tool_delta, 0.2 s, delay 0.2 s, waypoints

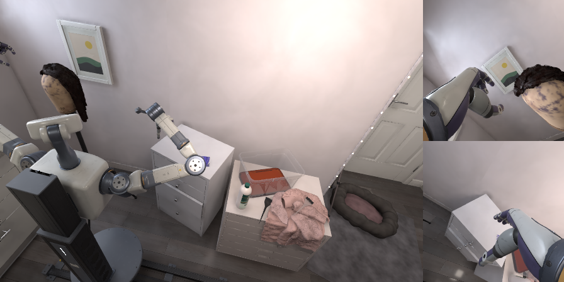R -205 800 990, 0 100 0, 23 0 97, 96, tips 15 -12 123, 21 106 124, 4 106 125, -13 107 122, -28 104 102. L -962 493 1095, 14 82 56, -19 58 -80, 34, tips 15 -13 124, 15 -80 125, 7 -44 74, -10 -40 66, -21 -39 60. Base. Camera 1257, 6 65 76, 100 -9 0

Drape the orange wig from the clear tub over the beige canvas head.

done
